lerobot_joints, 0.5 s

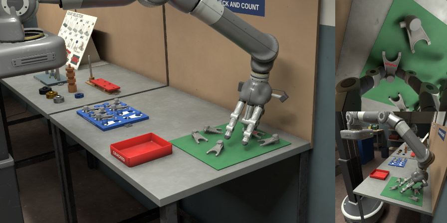R joints 14 84 -12 44 0 71 106, 720 -196 29, -9 12 -99, -89 -46 3, 18, tips 0 -23 175, 30 119 162, 0 18 177, -30 118 162. Torso joints 945. Base. Camera -252 -1370 652, 46 82 -34, 86 -50 -5
{"j1.pos": 14.0, "j2.pos": 84.3, "j3.pos": -11.7, "j4.pos": 44.2, "j5.pos": -0.2, "j6.pos": 71.1, "j7.pos": 106.0, "grip.pos": 12, "thumb_x.pos": 0.0, "thumb_y.pos": -23.2, "thumb_z.pos": 175.3, "index_x.pos": 30.3, "index_y.pos": 118.8, "index_z.pos": 162.1, "middle_x.pos": 0.0, "middle_y.pos": 18.5, "middle_z.pos": 177.1, "ring_x.pos": -30.3, "ring_y.pos": 118.2, "ring_z.pos": 161.9, "t1.pos": 944.7, "forward.pos": 0.0, "left.pos": 0.0, "turn_left.pos": 0.0}

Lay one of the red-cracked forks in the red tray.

{"j1.pos": 9.2, "j2.pos": 80.5, "j3.pos": -14.8, "j4.pos": 48.0, "j5.pos": -6.7, "j6.pos": 72.6, "j7.pos": 110.8, "grip.pos": 2, "thumb_x.pos": 0.0, "thumb_y.pos": -14.4, "thumb_z.pos": 172.6, "index_x.pos": 30.3, "index_y.pos": 103.9, "index_z.pos": 172.3, "middle_x.pos": 0.0, "middle_y.pos": 7.9, "middle_z.pos": 173.1, "ring_x.pos": -30.3, "ring_y.pos": 103.0, "ring_z.pos": 172.1, "t1.pos": 942.4, "forward.pos": 0.0, "left.pos": 0.0, "turn_left.pos": 0.0}
